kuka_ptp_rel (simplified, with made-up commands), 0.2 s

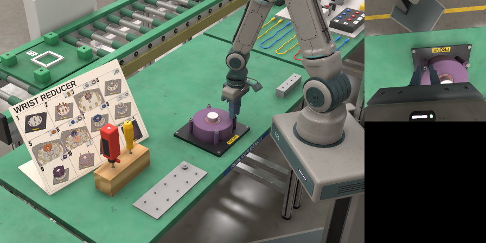R joints 62 23 14 142 -17 18 19, 264 -235 81, 0 1 -100, 78 63 1, 20. Torso joints 601. Base. Camera 810 1182 1152, -20 -78 -59, -97 25 0

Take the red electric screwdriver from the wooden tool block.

PTP_REL {A1 -0.18, A2 -1.70, A3 3.14, A4 -2.39, A5 1.54, A6 4.43, A7 -2.05}
GRIP(59.6)
